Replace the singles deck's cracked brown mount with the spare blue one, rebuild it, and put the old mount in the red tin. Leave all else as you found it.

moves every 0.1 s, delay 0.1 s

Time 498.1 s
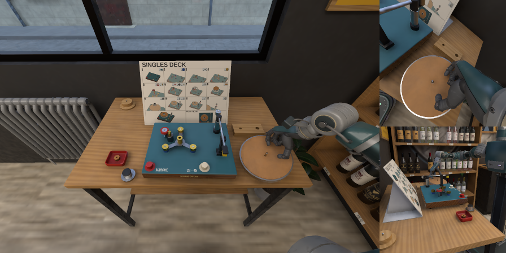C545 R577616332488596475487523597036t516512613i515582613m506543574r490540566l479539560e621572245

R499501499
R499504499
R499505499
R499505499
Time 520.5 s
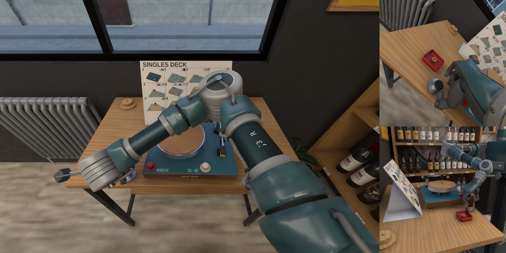C545 R441625314500600500480500598026t516518606i516576608m507543574r490540566l478539559e518552323

R501519500i501495500
R500514500t500502500i500495500
R500508499i500495500
R500503499t500501500i500495500
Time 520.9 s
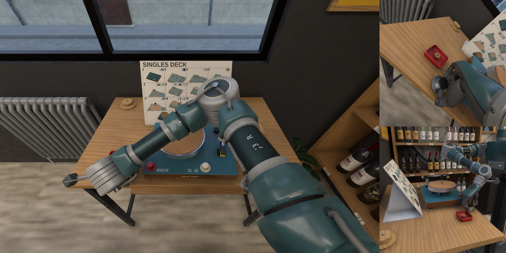C545 R441632315500600500480500598018t516523607i517569608m507543574r490540566l478539559e517556323

R500500499t500503500i500498500
Rt501504500i500501500
Rt500500499i500499500
Rt500501499i501495499m500500499r500500499l501500499
Rt500504498i501493497m500500497r500500497l501500497
Rt500506498i501493497
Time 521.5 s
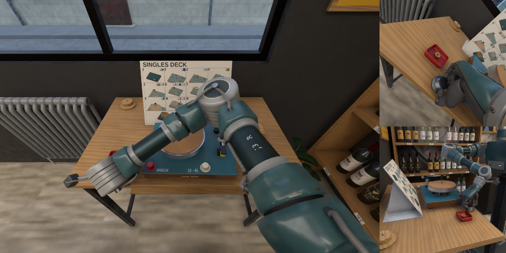C545 R441632315500600500480500598016t517524606i517567608m507543573r490540565l479539559e518556323

Rt501507498i501493497m500500497r500500497l501500497
Rm500500497r500500497l501500498
Rm500500497l500500498
Ri501492497m500500497r500500497l500500498
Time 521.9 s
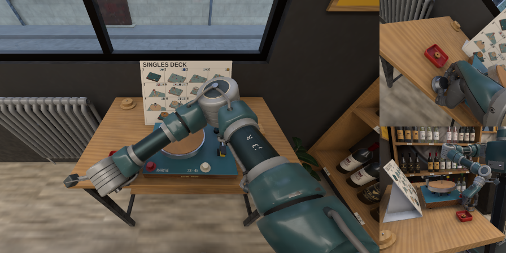C545 R441632315500600500480500598015t517525606i517567608m507544569r490540561l479539555e518556323

Rm500500497l500500498
Rm500500497r500501497l500501498
Rm500500497l500501498
hold
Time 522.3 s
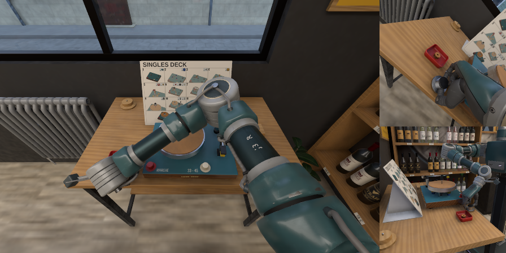C545 R441632315500600500480500598015t517525607i517567608m507544565r490541558l479540553e518556323

R499498499t500506498m500501498r500501498l500501499
R499495499
R500487500
R502480501500499500500r499502499l500501499
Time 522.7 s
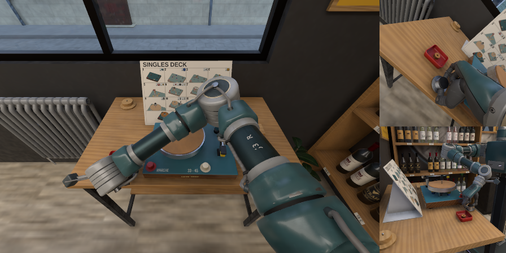C545 R442630315500600500480500598015t517525607i517567608m507545563r490542556l478541551e518554323

R509473504500497500500
R516469508500495500500
R523466513500493500500
R528466516499492500500
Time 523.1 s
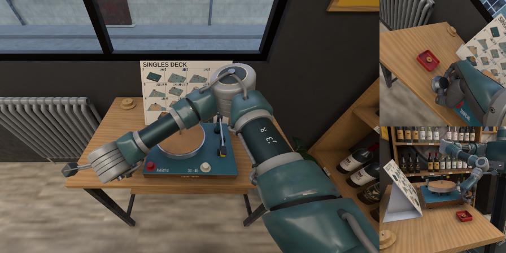C545 R448617318500600500474500596015t517525607i517567608m507545563r490543556l478542551e529546324

R531465518499491500500
R532465518500490500500
R533467519500489500500
R534470520500489500500
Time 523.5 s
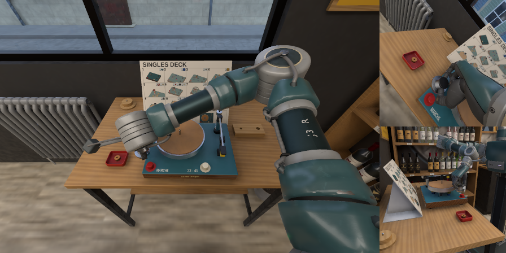C545 R461603327500600500460500591015t517525607i517567608m507545563r489543556l478542550e551537322

R537475521500489500500
R539479522500488500500
R539481522500488500500
R538482522500488500500
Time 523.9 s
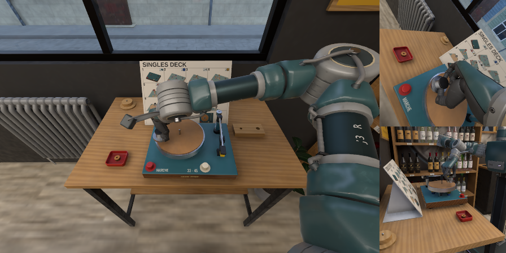C545 R478594336500600500444500583015t517525607i517567608m507545563r489543556l478542550e575536314

R533488519500489499500
R526496516500492499500
R515507509500495500500e515506491
R505514502
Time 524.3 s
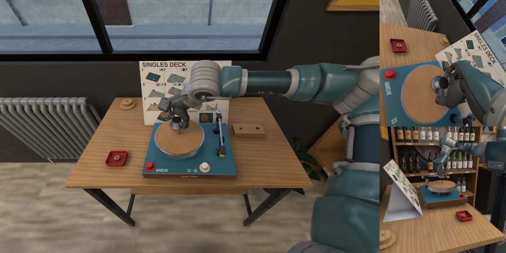C545 R489592344500600500434500576015t517525607i517567608m507545563r489543556l478542550e586539308

R500510498
R499503498
hold
hold
hold
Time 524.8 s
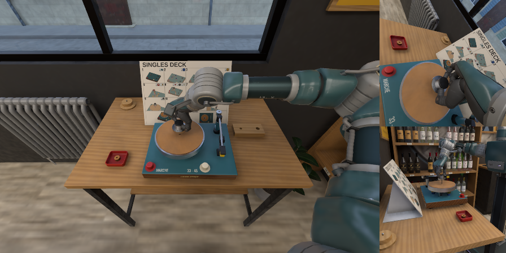C545 R489595344500600500434500575015t517525607i517567608m507545563r489543556l478542550e587540308

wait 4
R499500499
R499501499
R499502499
R499502499
R499502499
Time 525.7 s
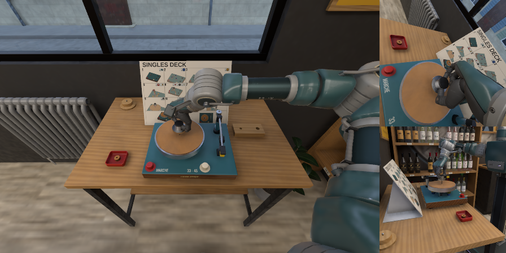C545 R489596344500600500434500575015t517525607i517567608m507545563r489543556l478542550e587540308

R499502499
R499503499
R500504498
R500505498
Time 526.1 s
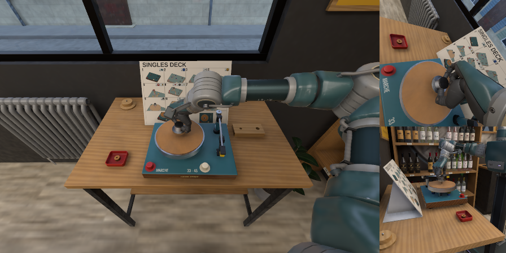C545 R489598344500600500434500575015t517525607i517567608m507545563r489543556l478542550e587541308

R499504499
R499504499
R499505499
R499505498
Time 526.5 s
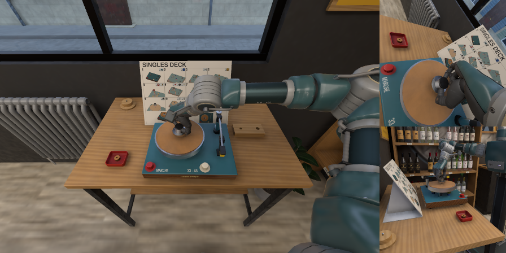C545 R489601344500600500434500575015t517525607i517567608m507545563r489543556l478542550e587542308

R499505498
R499504499
R500505499
hold
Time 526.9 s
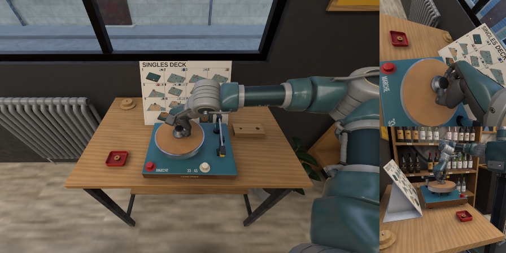C545 R489603344500600500434500575015t517525607i517567608m507545563r489543556l478542550e586543309

R500501498
R499499499
hold
hold
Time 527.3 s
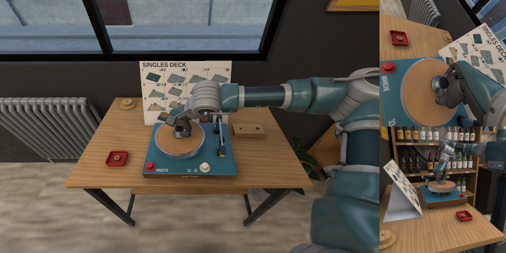C545 R489603344500600500434500575015t517525607i517567608m507545563r489543556l478542550e586543309

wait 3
Rt500504498i501495498
R499500498t500501500i500499500
Rt500499500i500501500
Rt500498500i500501500
R500500499t500497500i500502500
Rt500497500i500502500
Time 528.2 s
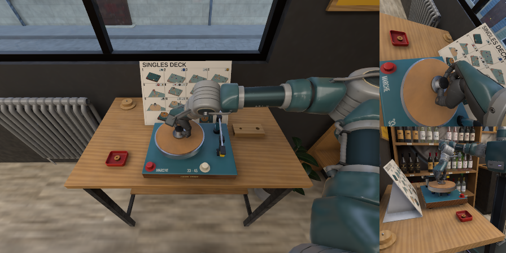C545 R489603344500600500434500575018t517523607i517569608m507545563r489543556l478542550e586543309

Rt499493500i499508499m500499503r500498502l500499502
Rt498489506i498512504m500499507r500499504l500499503
Rt498489508i498513508m500498507r500498507l501498506
Rm500500506l501499503
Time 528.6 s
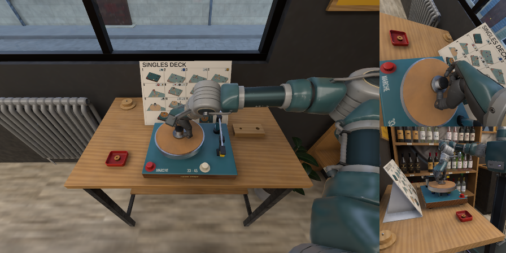C545 R489603344500600500434500575034t515513612i515581613m507543569r490541560l478541554e586543309

Rt500497503m500500505r500500504l501498503
Rt499499501r500500502l501499503
R499499499t500500501r500500502
Rr500500502
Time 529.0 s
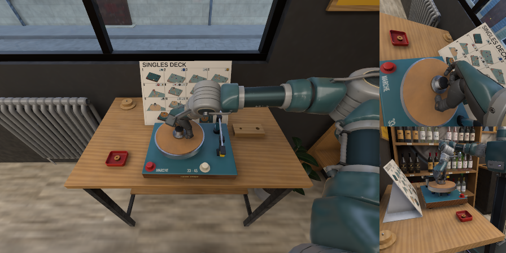C545 R489603344500600500434500575039t514509615i515585616m507543574r490541564l479539558e586543309

R499496499t501500500l500500501
R499491499r500499501l500500501
R499486499
R499482499
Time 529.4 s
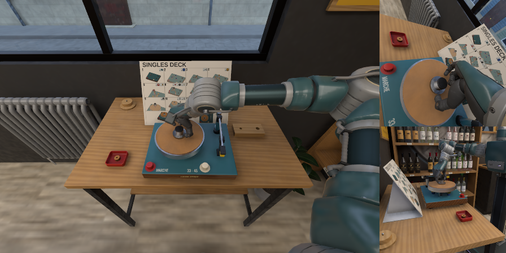C545 R489600344500600500434500575039t515509615i515585616m507543574r490540566l479539559e587542308

R500478498
R502474496
R506472490
R513471479
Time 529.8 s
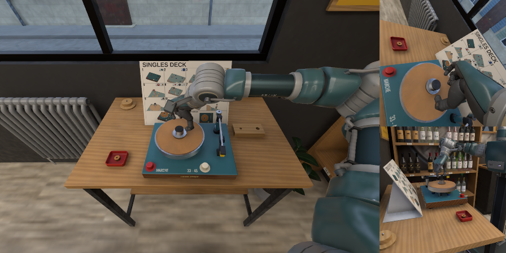C545 R491590342500600500434500575039t515509615i515585616m507543574r490540566l479539559e588539306

R519472470
R520474469
R518479472e518495480
R514484478
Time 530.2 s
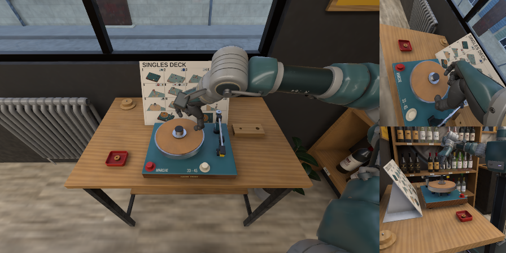C545 R499579330500600500434499575039t515509615i515585616m507543574r490540566l479539559e597536298

R509489485
R503494492
R500498497
hold
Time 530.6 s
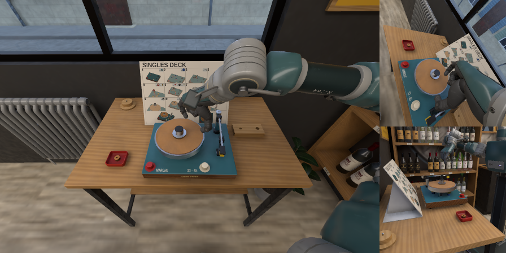C545 R501576327500600500434500575039t515509615i515585616m507543574r490540566l479539559e599536295

hold
R508504498
R517509497
R526514497
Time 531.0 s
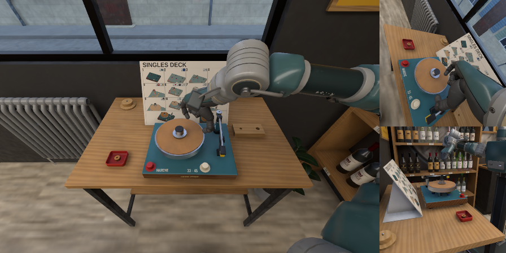C545 R505578326500600500434500575039t515509615i515585616m507543574r490540566l479539559e603539292

R531517496
R535519496
R535520496
R531522497
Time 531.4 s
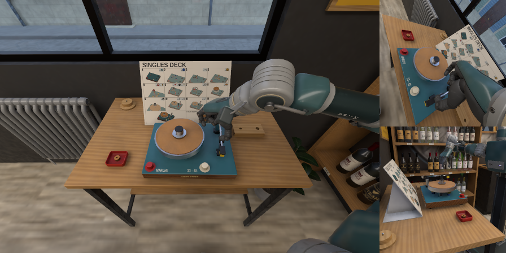C545 R520586326500600500434500575039t515509615i515585616m507543574r490540566l479539559e613549279

R524523497
R513521498
R504517499
R500510499
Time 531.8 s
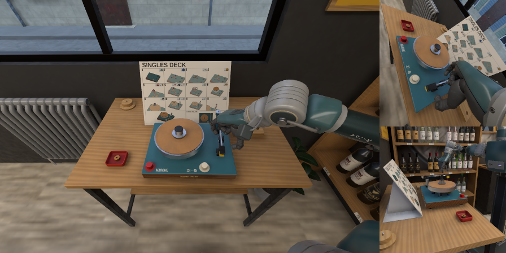C545 R526595325500600500434500575039t515509615i515585616m507543574r490540566l479539559e617554271

hold
R499500498
hold
hold
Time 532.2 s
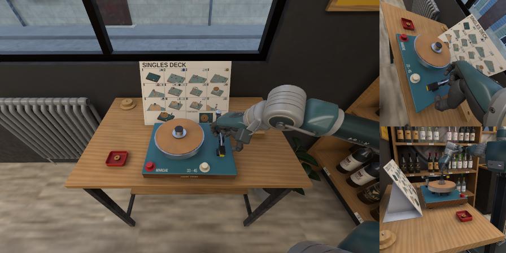C545 R526596325500600500434500575039t515509615i515585616m507543574r490540566l479539559e617554271

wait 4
R500504501
R501509502
R501512502
R500512500
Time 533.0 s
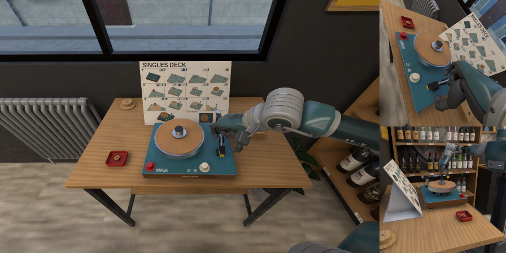C545 R527599326500600500434500575039t515509615i515585616m507543574r490540566l479539559e617554271

R500511499
R499509499
hold
R499501499
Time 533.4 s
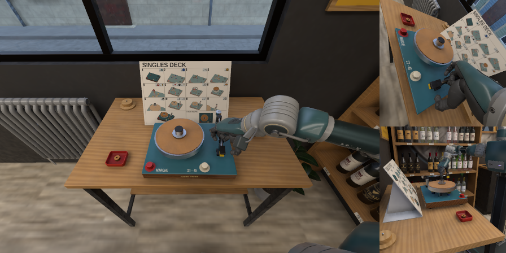C545 R527603327500600500434500575039t515509615i515585616m507543574r490540566l479539559e617555271

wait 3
R500499499
R501499499
R502500499
R502500499
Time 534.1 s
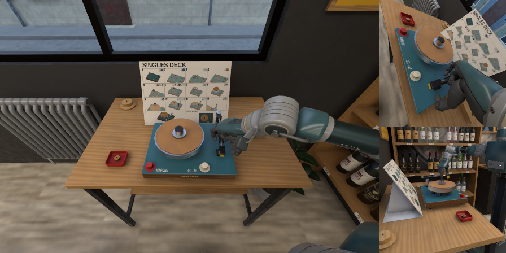C545 R528603327500600500434500575039t515509615i515585616m507543574r490540566l479539559e617555270

hold
R501499498
R501499498
R501499499
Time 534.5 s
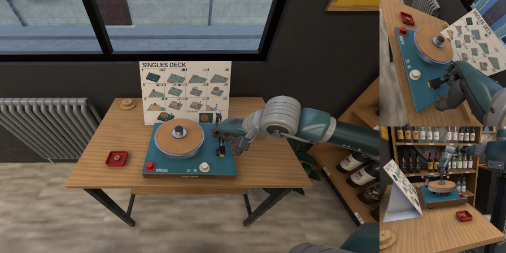C545 R529603326500600500434500575039t515509615i515585616m507543574r490540566l479539559e618555269

R501500499
R502500499
R502500499
R501499499
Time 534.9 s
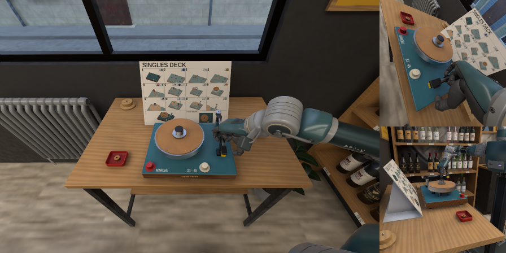C545 R529603327500600500434500575039t515509615i515585616m507543574r490540566l479539559e618556268

hold
hold
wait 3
R498496499
R497491499
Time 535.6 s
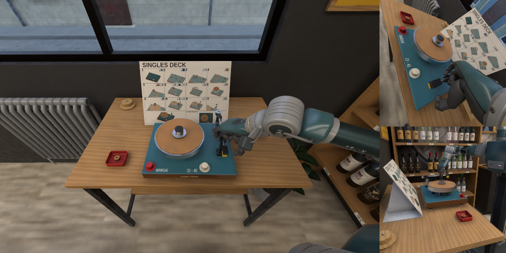C545 R530603327500600500434500575039t515509615i515585616m507543574r490540566l479539559e618555268

R497486499
R498481498
R499476498
R500472497
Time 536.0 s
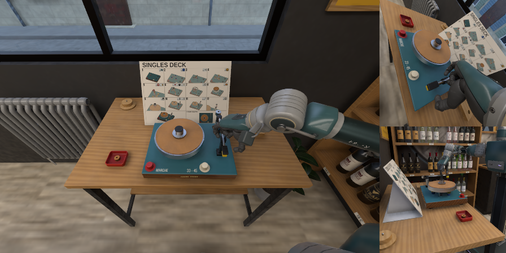C545 R529596326500600500434500575039t515509615i515585616m507543574r490540566l479539559e618555269

R502469493
R503468490
R503470489
R502474490
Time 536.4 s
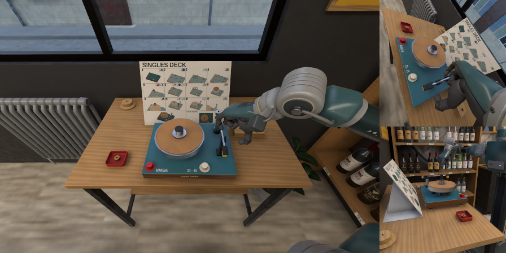C545 R530583324500600501434500575039t515509615i515585616m507543574r490540566l479539559e618554268

R502478492
R501483493
R500490495
hold
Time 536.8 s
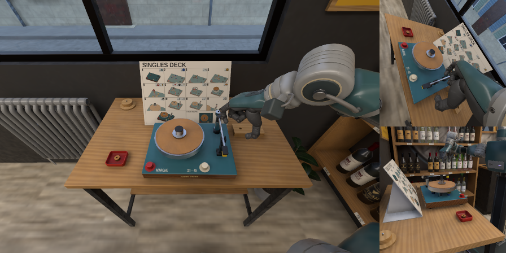C545 R531575321500600500434500575039t515509615i515585616m507543574r490540566l479539559e618553268

hold
hold
R499500499
hold
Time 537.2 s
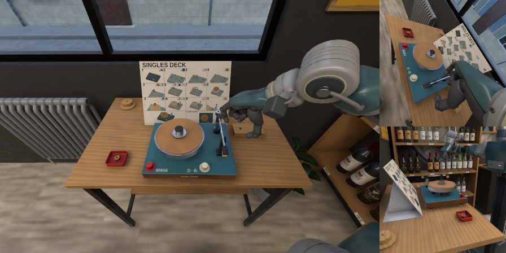C545 R531575320500600500434500575039t515509615i515585616m507543574r490540566l479539559e618553268

hold
hold
hold
hold
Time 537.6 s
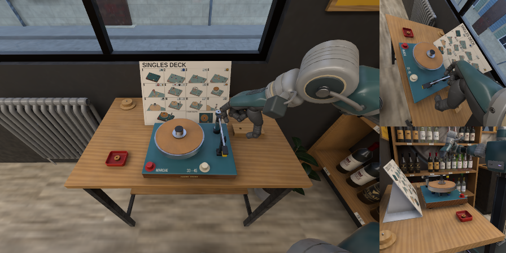C545 R531575321500600500434500575039t515509615i515585616m507543574r490540566l479539559e618553268

done
